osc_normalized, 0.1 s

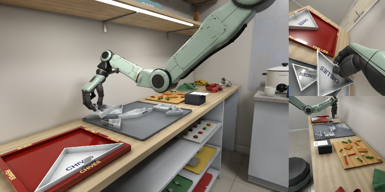R 722 122 103, -2 -9 -100, 27 96 -9, 4, tips 20 47 148, 30 71 149, 7 68 149, -14 52 67. Base. Camera -2 628 333, 61 -76 -21, -78 -62 -4

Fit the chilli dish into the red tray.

[-0.047, 0.116, 0.003, 0.002, 0.007, 0.185, 1.00, 0.000, 0.000, 0.000, 0.000, 0.000, 0.000, 0.000, 0.000, 0.000, 0.000, 0.000, 0.000, 0.000, 0.000, 0.000]
